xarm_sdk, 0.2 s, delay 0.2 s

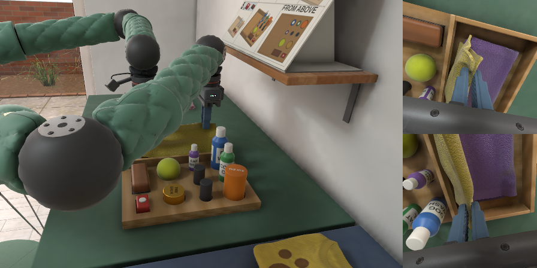R 804 -164 123, 0 0 -100, 0 100 0, 7. L 631 -163 123, 0 0 -100, 0 100 0, 7. Base. Camera 587 -893 460, 24 86 -44, 97 -25 4
right.set_servo_cartesian([804.2, -164.2, 122.7, 179.7, -0.2, -179.8])
right.set_gripper_position(55)
left.set_servo_cartesian([630.9, -163.4, 122.8, -179.9, -0.1, -179.8])
left.set_gripper_position(57)
base.move(0.0, 0.0, 0.0)

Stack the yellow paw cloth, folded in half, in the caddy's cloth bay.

right.set_servo_cartesian([804.2, -133.3, 104.4, 179.7, -0.2, -179.7])
right.set_gripper_position(46)
left.set_servo_cartesian([630.8, -132.5, 104.9, -179.9, -0.2, -179.8])
left.set_gripper_position(42)
